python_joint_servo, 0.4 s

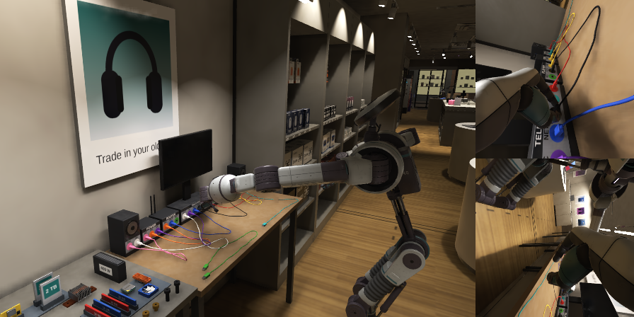R joints 98 104 -101 129 149 -47 -151, 414 -342 139, 61 44 -66, -50 86 11, 16, tips 21 33 153, 23 84 155, 9 54 92. L joints 106 34 -114 53 0 30 40, 1002 221 60, 68 -12 -73, -4 98 -19, 4, tips 18 -40 153, 25 -73 155, 9 -56 78. Torso joints 487. Base. Camera -138 1760 835, 49 -84 -24, -86 -50 1
right.servo_j([1.705, 1.820, -1.764, 2.245, 2.595, -0.820, -2.638])
right.gripper.move(0.016)
right.move_thumb(0.021, 0.033, 0.153)
right.move_index(0.023, 0.084, 0.155)
right.move_middle(0.009, 0.054, 0.092)
left.servo_j([1.856, 0.588, -1.995, 0.921, 0.003, 0.528, 0.705])
left.gripper.move(0.004)
left.move_thumb(0.018, -0.040, 0.153)
left.move_index(0.025, -0.073, 0.155)
left.move_middle(0.009, -0.056, 0.078)
torso.move(0.487)
base.move(0.000, 0.000, 0.000)

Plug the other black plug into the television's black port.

right.servo_j([1.705, 1.819, -1.765, 2.243, 2.596, -0.821, -2.640])
right.move_thumb(0.021, 0.032, 0.153)
right.move_middle(0.009, 0.054, 0.093)
left.servo_j([1.855, 0.593, -1.991, 0.927, 0.000, 0.523, 0.703])
left.gripper.move(0.000)
left.move_thumb(0.025, -0.076, 0.138)
left.move_index(0.031, -0.039, 0.139)
base.move(0.001, 0.000, 0.000)
